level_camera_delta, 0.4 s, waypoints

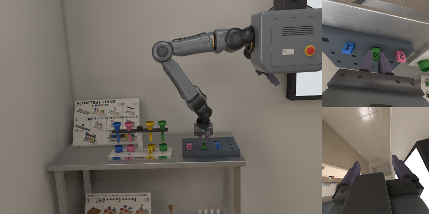R 607 239 1666, 57 81 -10, 16 0 99, 94. L 197 532 1560, 3 93 37, -100 0 7, 21. Camera 606, -1 20 98, 100 5 0

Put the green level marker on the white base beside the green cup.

R500500500500500500500 L462464502500500500494
